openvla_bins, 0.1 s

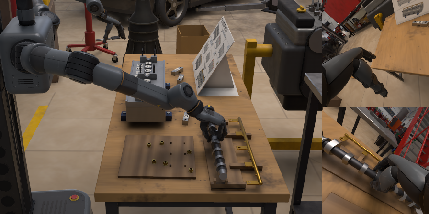R 194 113 1600, 10 89 45, 99 -8 -6, 16, tips 16 28 123, 25 64 124, 6 57 124, -13 41 58. L -249 -364 2334, -1 89 45, -77 28 -57, 96, tips 17 13 122, 29 -106 123, 6 -107 125, -18 -107 121. Base. Camera 865, 0 -89 -45

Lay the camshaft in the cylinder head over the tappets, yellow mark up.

122 109 130 128 128 128 3 128 128 128 128 128 128 128 128 128 128 129 127 128 128 128 128 128 128 255 128 128 128 128 128 128 128 128 128 128 128 128 128 128 128
